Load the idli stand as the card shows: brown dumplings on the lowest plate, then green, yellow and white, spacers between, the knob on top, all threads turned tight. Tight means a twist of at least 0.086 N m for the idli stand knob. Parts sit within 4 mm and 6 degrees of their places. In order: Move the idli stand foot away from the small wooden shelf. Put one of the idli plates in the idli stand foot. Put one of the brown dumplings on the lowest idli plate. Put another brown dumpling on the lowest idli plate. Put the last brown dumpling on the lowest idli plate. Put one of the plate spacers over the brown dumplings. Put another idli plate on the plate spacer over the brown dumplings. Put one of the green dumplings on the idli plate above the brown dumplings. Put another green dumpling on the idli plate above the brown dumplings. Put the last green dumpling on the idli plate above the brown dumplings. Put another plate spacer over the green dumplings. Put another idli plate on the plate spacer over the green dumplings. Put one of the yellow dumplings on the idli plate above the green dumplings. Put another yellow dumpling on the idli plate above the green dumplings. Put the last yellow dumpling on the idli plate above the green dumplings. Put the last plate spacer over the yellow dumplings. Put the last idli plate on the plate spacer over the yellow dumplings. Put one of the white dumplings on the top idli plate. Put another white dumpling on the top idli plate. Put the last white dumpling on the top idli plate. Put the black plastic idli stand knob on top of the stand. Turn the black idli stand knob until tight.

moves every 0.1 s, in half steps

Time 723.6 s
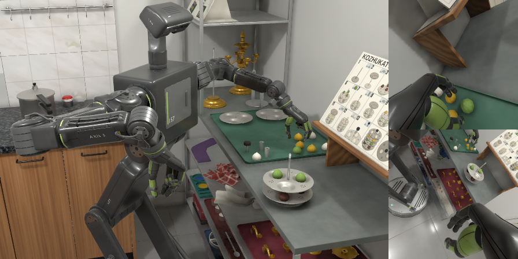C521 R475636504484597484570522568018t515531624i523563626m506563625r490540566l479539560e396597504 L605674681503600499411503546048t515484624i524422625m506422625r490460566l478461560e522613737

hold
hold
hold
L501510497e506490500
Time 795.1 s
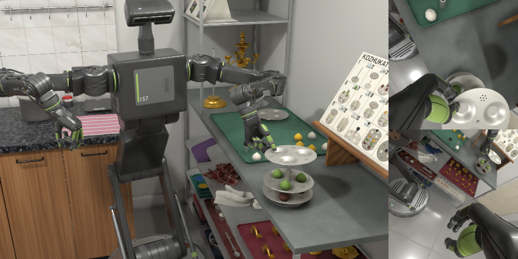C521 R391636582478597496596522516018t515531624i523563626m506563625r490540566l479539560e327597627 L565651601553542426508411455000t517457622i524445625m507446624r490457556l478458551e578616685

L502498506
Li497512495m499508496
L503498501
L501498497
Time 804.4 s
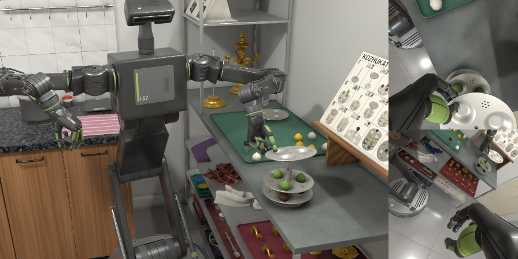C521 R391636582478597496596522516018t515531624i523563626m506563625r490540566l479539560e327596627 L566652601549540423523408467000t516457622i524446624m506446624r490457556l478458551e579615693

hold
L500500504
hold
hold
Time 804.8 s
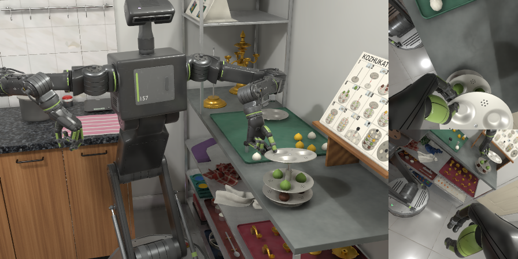C521 R391636581478597496596522516018t515531624i523563626m506563625r490540566l479539560e327596627 L566653601549540423523408467000t515457622i522446624m506446624r490457556l478458551e579615693

L503490501505500502500
L504482499510500503500
L502472499517500504500
L502466499521500505500
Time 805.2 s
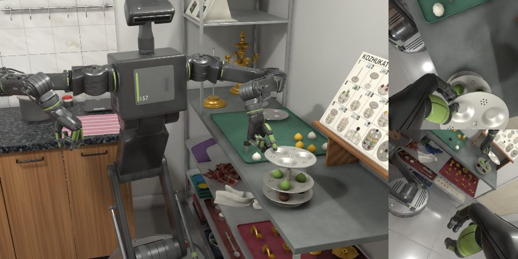C521 R391636582478597496596522516018t515531624i523563626m506563625r490540566l479539560e327596627 L566651601548547426525412460000t515457622i522446624m506446624r490457556l478458551e579614690

L501468497517500506500
L502476499512500504500
L502486499507500502500
L503492501502500499500
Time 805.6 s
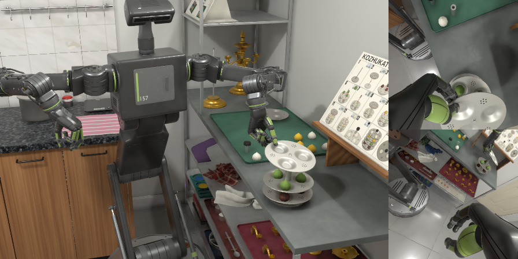C521 R391636581478597496596522516018t515531624i523563626m506563625r490540566l479539560e327596627 L566646601546557431528418450000t515458622i522446624m506445624r490457556l478458551e579612685

L501496502
hold
L501498502497500499500
L501500504492500495500i498514494
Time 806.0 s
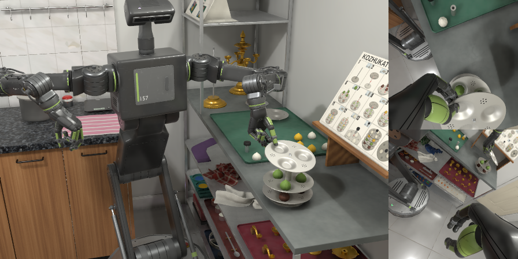C521 R391636581478597496596522516018t515531624i523563626m506563625r490540566l479539560e327596627 L566646601546556431527417451000t515458622i522446624m506445624r490457556l478458551e579612685

L501504504484500491500
L502508506479500489500
L501508508475500486500
L501506508478500487500
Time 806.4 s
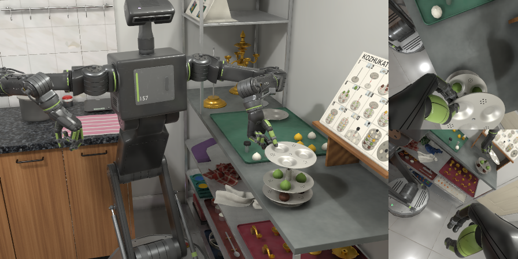C521 R391636581478597496596522516018t515531624i523563626m506563625r490540566l479539560e327596627 L566648602550541424519409464000t515458622i522446624m505445624r490457556l478458551e579614691

L500506506481500490500
L500512504
L499518503
L500512500
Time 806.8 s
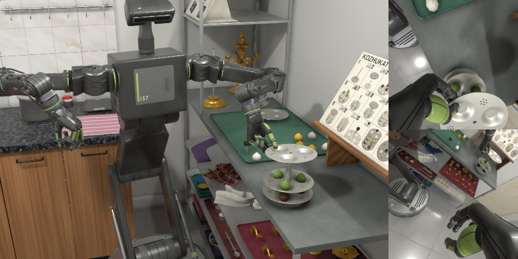C521 R391636581478597496596522516018t515531624i523563626m506563625r490540566l479539560e327596627 L566651602551535421517406470000t515457622i522446624m505446624r490457556l478458551e579615694

L499504498
L499498498
L501498497
L502498495
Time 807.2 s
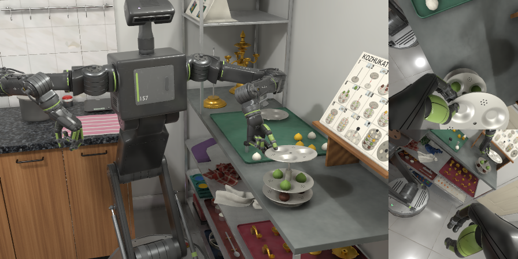C521 R391636582478597496596522516018t515531624i523563626m506563625r490540566l479539560e327596627 L566651601551535421517406470000t515457622i522446624m505446624r490457556l478458551e579615694

hold
L497498499
L494498500
L495498504
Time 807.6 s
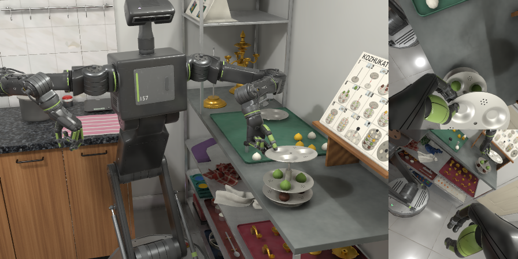C521 R391636581478597496596522516018t515531624i523563626m506563625r490540566l479539560e327596627 L566651600551535421517406470000t515457622i522446625m506446624r490457556l478458551e579616693

L498498507
L499498509
L499498509
L499498509
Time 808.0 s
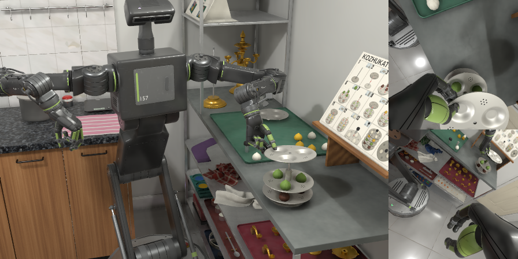C521 R391636581478597496596522516018t515531624i523563626m506563625r490540566l479539560e327596627 L565651601551535421517406470000t515457622i522446625m506446624r490457556l478458551e579616693

L498498507
L500498506
L503498503
L503498501
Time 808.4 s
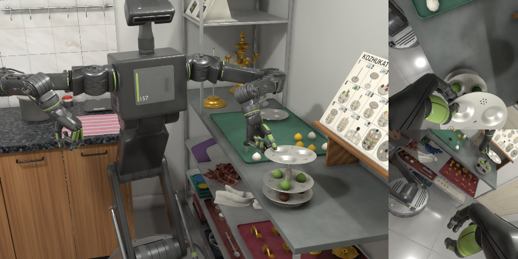C521 R391636581478597496596522516018t515531624i523563626m506563625r490540566l479539560e327596627 L566651602551535421517406469000t515457622i522446625m506446624r490457556l478458551e579615694

L501498497
hold
L500496496
L502496495
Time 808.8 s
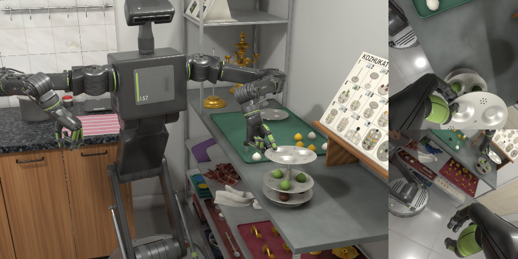C521 R391636582478597496596522516018t515531624i523563626m506563625r490540566l479539560e327596627 L566651601551535421517406469000t515457622i522446625m506446624r490457556l478458551e579616693

L502498495
L503502501
L500506506
hold
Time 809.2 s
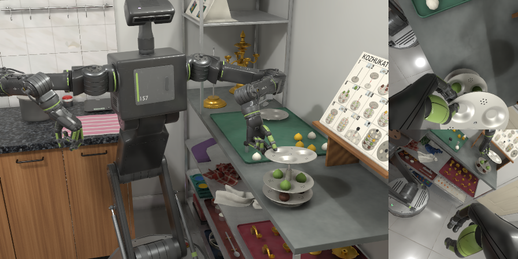C521 R391636582478597496596522516018t515531624i523563626m506563625r490540566l479539560e327596627 L566652601551535421517406470000t515457622i522446625m506446624r490457556l478458551e579616693

hold
hold
L502486499504498500500
L502474499511498502500
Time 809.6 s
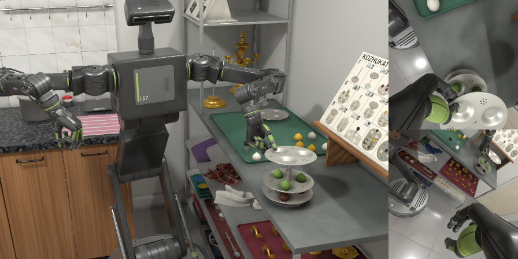C521 R391636582478597496596522516018t515531624i523563626m506563625r490540566l479539560e327596627 L566651601552537423518407467000t515457622i522446625m506446624r490457556l478458551e579616693

L502470499514500503500
L502472499511500502500
L500480500507500502500i499513494
hold
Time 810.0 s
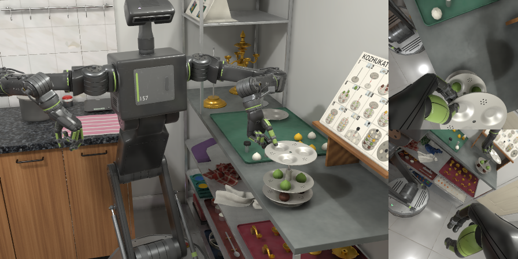C521 R391636581478597496596522516018t515531624i523563626m506563625r490540566l479539560e327596627 L566647601551544426519410460000t515457622i522446625m506446624r490457556l478458551e579614689

hold
hold
hold
hold
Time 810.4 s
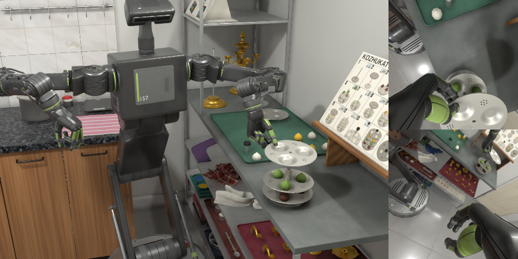C521 R391636581478597496596522516018t515531624i523563626m506563625r490540566l479539560e327596627 L566647601551544426519410460000t515457622i523446624m506445624r490457556l478458551e579614689

hold
hold
L500500506494500500500
L501504508489498500500
